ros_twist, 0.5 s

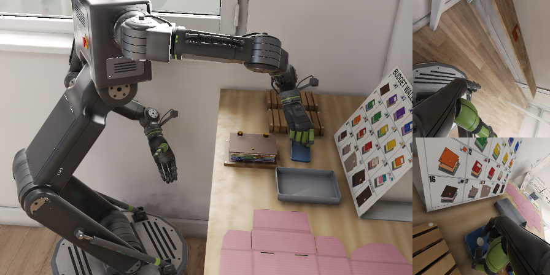R 529 -307 785, 0 0 -100, -1 -100 0, 16, tips 17 25 107, 17 69 108, 7 43 74, -10 40 66, -21 39 60. L 176 -23 607, -40 -91 -8, -52 16 84, 96, tips 15 12 123, 21 -106 124, 4 -106 125, -13 -107 122, -28 -104 102. Base. Camera -338 -1427 1616, 37 78 -51, 91 -41 3

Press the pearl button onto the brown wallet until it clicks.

right_twist: {linear: {x: 0.000, y: 0.001, z: -0.008}, angular: {x: 0.00, y: 0.00, z: 0.00}}
right_gripper: {position: 0.015}
right_thumb: {thumb_x: 0.000, thumb_y: 0.004, thumb_z: -0.001}
right_index: {index_x: 0.001, index_y: -0.005, index_z: 0.000}
right_middle: {middle_x: 0.000, middle_y: 0.000, middle_z: 0.000}
right_ring: {ring_x: 0.000, ring_y: 0.000, ring_z: 0.000}
right_little: {little_x: 0.000, little_y: 0.000, little_z: 0.000}
left_twist: {linear: {x: 0.000, y: 0.000, z: 0.000}, angular: {x: 0.00, y: 0.00, z: 0.00}}
left_gripper: {position: 0.096}
left_thumb: {thumb_x: 0.000, thumb_y: 0.000, thumb_z: 0.000}
left_index: {index_x: 0.000, index_y: 0.000, index_z: 0.000}
left_middle: {middle_x: 0.000, middle_y: 0.000, middle_z: 0.000}
left_ring: {ring_x: 0.000, ring_y: 0.000, ring_z: 0.000}
left_little: {little_x: 0.000, little_y: 0.000, little_z: 0.000}
cmd_vel: {linear: {x: 0.000, y: 0.000}, angular: {z: 0.000}}
